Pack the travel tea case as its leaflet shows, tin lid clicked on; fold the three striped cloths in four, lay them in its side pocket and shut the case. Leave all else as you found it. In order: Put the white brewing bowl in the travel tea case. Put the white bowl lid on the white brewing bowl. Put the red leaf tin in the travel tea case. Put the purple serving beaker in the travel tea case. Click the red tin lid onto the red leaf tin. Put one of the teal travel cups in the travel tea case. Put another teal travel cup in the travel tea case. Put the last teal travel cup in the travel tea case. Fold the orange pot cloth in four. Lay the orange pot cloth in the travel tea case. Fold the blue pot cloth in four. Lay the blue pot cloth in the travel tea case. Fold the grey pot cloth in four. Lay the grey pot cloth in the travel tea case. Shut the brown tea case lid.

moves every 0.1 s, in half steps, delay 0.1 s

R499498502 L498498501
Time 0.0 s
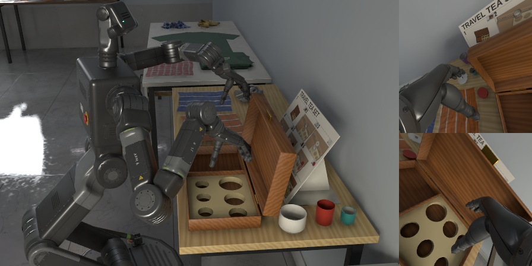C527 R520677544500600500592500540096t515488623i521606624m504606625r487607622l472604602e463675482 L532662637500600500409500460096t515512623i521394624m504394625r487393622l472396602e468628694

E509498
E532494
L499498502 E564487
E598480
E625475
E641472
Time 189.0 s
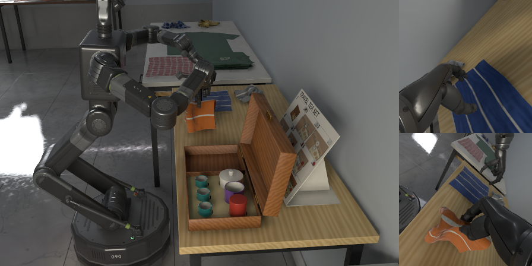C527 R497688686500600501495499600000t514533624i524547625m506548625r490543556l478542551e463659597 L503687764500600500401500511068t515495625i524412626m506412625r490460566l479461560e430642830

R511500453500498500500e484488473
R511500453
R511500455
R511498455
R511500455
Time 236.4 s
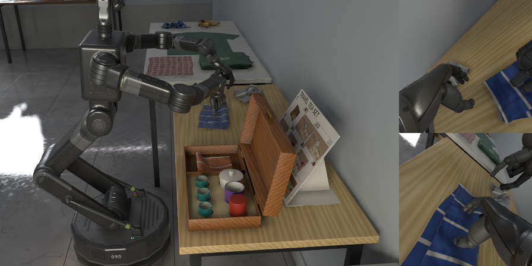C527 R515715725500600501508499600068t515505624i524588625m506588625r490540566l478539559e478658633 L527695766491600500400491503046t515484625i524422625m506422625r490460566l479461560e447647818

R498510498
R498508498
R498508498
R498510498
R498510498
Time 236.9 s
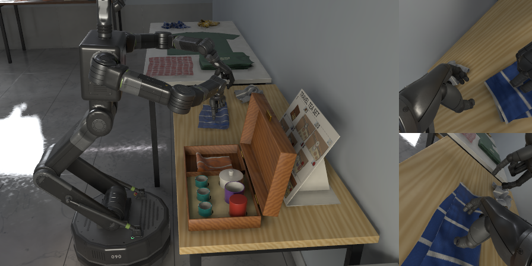C527 R515717725500600501508499600069t515504624i524588625m506588625r490540566l478539559e478659633 L527695766491600500400491503046t515484625i524422625m506422625r490460566l479461560e447647818

Rt499501501m500501501
Rm500502501
Rt499502500
Rt499502500
hold
Rt499503500m500503501
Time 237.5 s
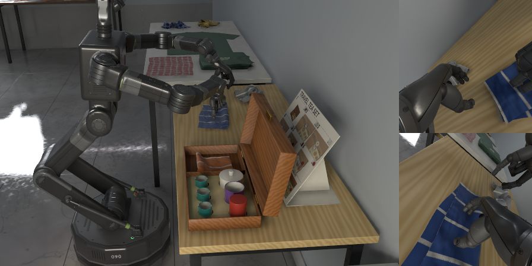C527 R515717725500600501508499600069t515504624i524588625m506588625r490540566l478539559e478659633 L527695766491600500400491503046t515484625i524422625m506422625r490460566l479461560e447647818

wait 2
Rm500503501
Rt499503500
R498508496m500504501
Rt499505500i500496500m500499501
Rt499507500i500494500m500495500
Ri500494500
Rt500506500i500494500m500495500
Rt500506500i500494500m500495500
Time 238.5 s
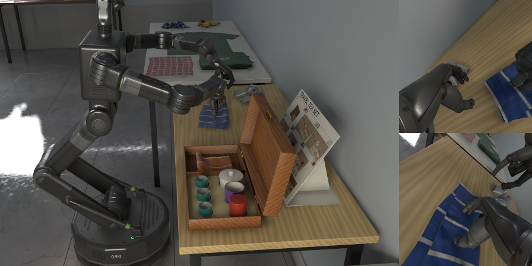C527 R515717725500600501508499600062t515506624i524582625m507585625r490540566l478539559e478659633 L527695766491600500400491503046t515484625i524422625m506422625r490460566l479461560e447647818

Rt500506500m500495500
Rt500506500i500495500m500495500
Rt500506500i500495500m500495500
R496510498t500506500i500495500
Rt500506500i500495500m500496500
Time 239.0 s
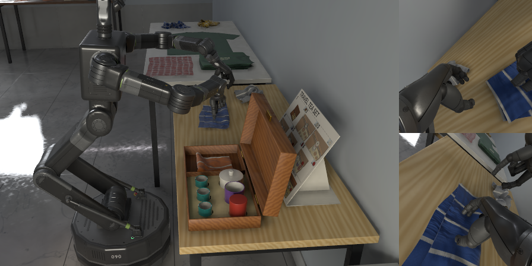C527 R515717725500600501508499600053t515509624i524576625m507579625r490540566l478539559e478659633 L527695766491600500400491503046t515484625i524422625m506422625r490460566l479461560e447647818

Rt500506500m500496500
Ri500496500m500496500
R496508496t501506500i500496500m500496500
Rt501506500i500496500m500496500
Rt501506500i500496500m500496500
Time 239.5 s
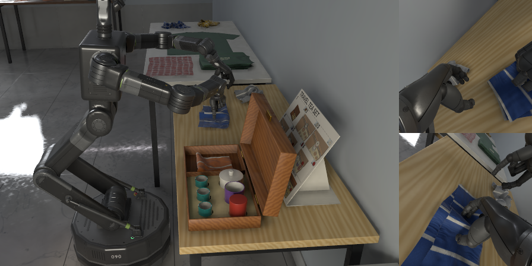C527 R515717725500600501508499600045t514513624i524571625m507574625r490540566l478539559e478659633 L527695766491600500400491503046t515484625i524422625m506422625r490460566l479461560e447647818

R496510496t501506500i500496500m500496500
Ri500496500m500496500
Rt500506500i500496500m500496500
Ri500495500m500496500
Rt500506500m500496500
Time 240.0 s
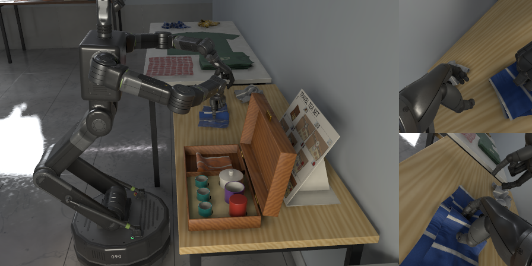C527 R515717725500600501508499600036t514516624i524567625m507568625r490540566l478539559e478659633 L527695766491600500400491503046t515484625i524422625m506422625r490460566l479461560e447647818

R496508496i499495500m500496500
Rt501505500i499495500m500496500
Rt501506500i500495500m500496500
R498510496i500495500m500496500
Rt501506500i500495500m500496500
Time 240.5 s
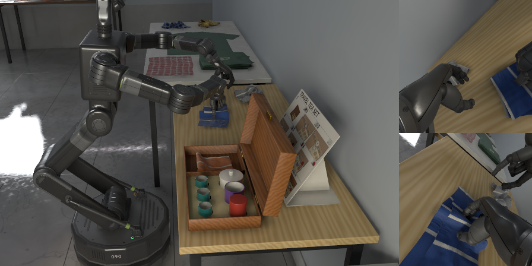C527 R515717725500600501508499600026t514521624i524561626m507562625r490540566l478539559e478659633 L527695766491600500400491503046t515484625i524422625m506422625r490460566l479461560e447647818

Rt500506500i500494500m500496500
Rt500506500i500494500m500496500
R496510496t500506500i500494499m500495500
Rt500506500i500493499m500495500
Rt500506500i500494499m500495500
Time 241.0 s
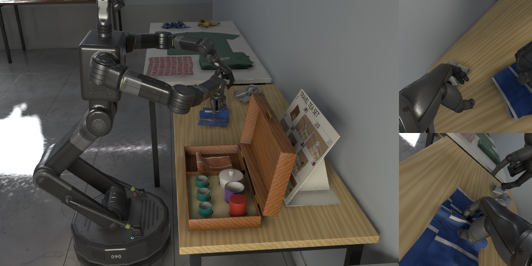C527 R515717725500600501508499600013t515526624i524553625m507556625r490540566l478539559e478659633 L527695766491600500400491503046t515484625i524422625m506422625r490460566l479461560e447647818

R496508496t501507500i499495499m500495500
Rt501502500i499496499m500495500
Rm500495500
Rt501512497i499498499m499497498
Rt503528491i497491496m498491494r500500498l501501498
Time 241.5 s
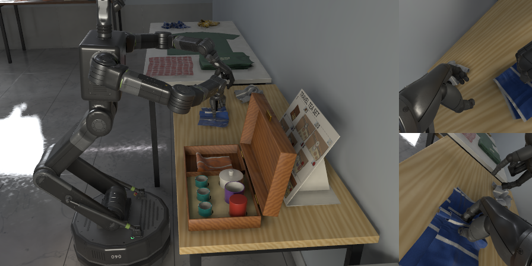C527 R515717725500600501508499600005t515528625i524548625m507548625r490540566l478539559e478659633 L527695766491600500400491503046t515484625i524422625m506422625r490460566l479461560e447647818

Rt505541482i495485492m498485490r500500497
Rt506541479i494482491m499483489l501501497
Rr500500497
Rt506540478i494481490r500500497l500500498
R498508498t506541479i494481490m498482489l500500498
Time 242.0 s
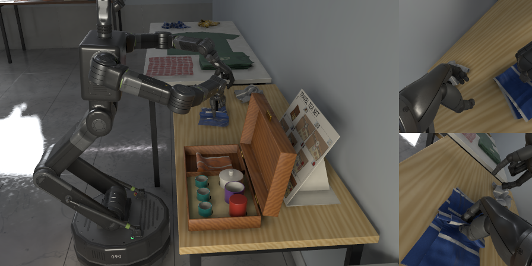C527 R515717725500600501508499600000t515534624i523547625m506548624r490540561l479540556e478659633 L527695766491600500400491503046t515484625i524422625m506422625r490460566l479461560e447647818

Rt506541478r500500497l500500498
R496510498m498481488l500501498
Ri493480489r500501497l500501498
Rl500501498
R496508496r500501498l500501498
Rr500501499
Rr500501499
Rr500501499
Rr500501499
Rt506541478
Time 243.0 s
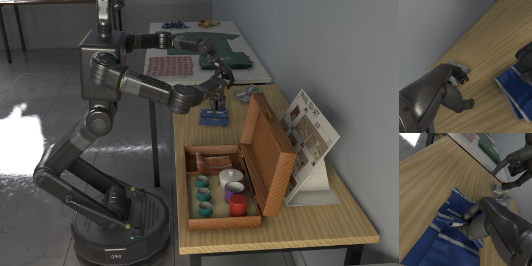C527 R515717725500600501508499600000t515535624i524547625m506548625r490543556l478542551e478659633 L527695766491600500400491503046t515484625i524422625m506422625r490460566l479461560e447647818

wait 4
R498492498
R496484496
R496466498
R496450498t505541478
R498438498m498481488
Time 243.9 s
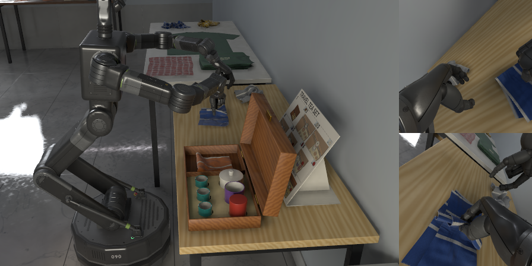C527 R515711725500600501508499600000t516535624i524548625m506547625r490543556l478542551e479657632 L527695766491600500400491503046t515484625i524422625m506422625r490460566l479461560e447647818

R498438498
R498440498
R498440498
R496442494e506466494
R495444488498498500500
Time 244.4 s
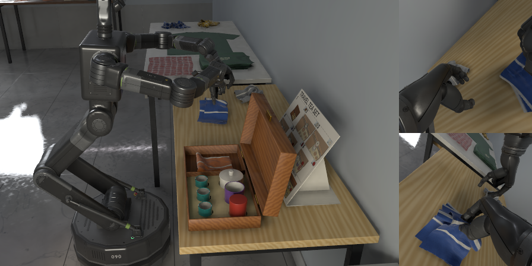C527 R515697725500600501508499600000t516535624i524548625m506547625r490543556l478542551e480650631 L527695766491600500400491503046t515484625i524422625m506422625r490460566l479461560e447647818

R491454475498494502500
R490464463498492502500
R489474451500492500500
R489482445500494500500
R487490443500494500500
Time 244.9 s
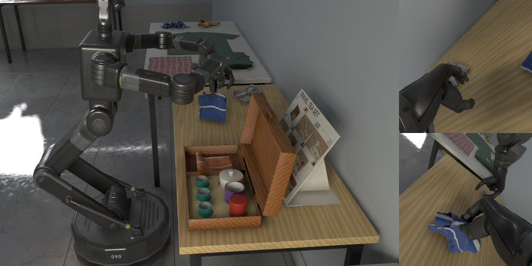C527 R513688715500600500502500600000t516535624i524548625m506547625r490543556l478542551e479646623 L527695766491600500400491503046t515484625i524422625m506422625r490460566l479461560e447647818

R489496443
R490500441500496500500
R490498441500496500500e483498453
R490498441500496502500e481496455
R492498441500496500500
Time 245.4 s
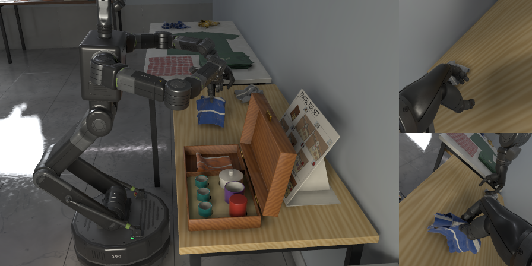C527 R511688701500600500499500600000t516535624i524548625m506547625r490543556l478542551e475646611 L527695766491600500400491503046t515484625i524422625m506422625r490460566l479461560e447647818

R491498443500496500500
R490500441500496500500
R490498441500496502500
R489498443500496502500
R491498447500496500500
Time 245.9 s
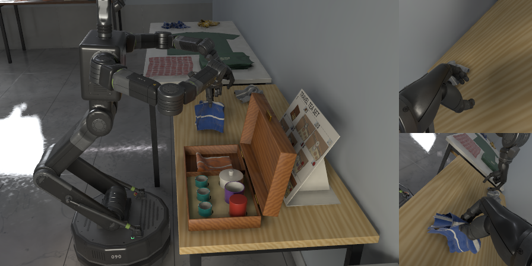C527 R509688687500600500495500600000t516535624i524548625m506547625r490543556l478542551e469647600 L527695766491600500400491503046t515484625i524422625m506422625r490460566l479461560e447647818

R491498453
R494498464500498500500
R495498476
R497498488
hold
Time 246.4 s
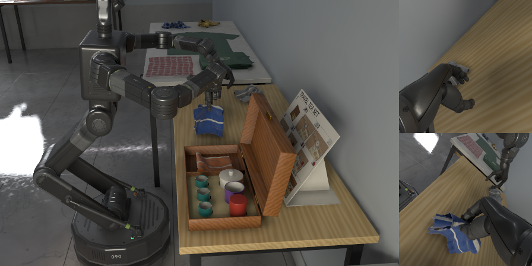C527 R508688679500600500494500600000t516535624i524548625m506547625r490543556l478542551e465647595 L527695765491600500400491503046t515484625i524422625m506422625r490460566l479461560e447647818

hold
hold
hold
hold
hold
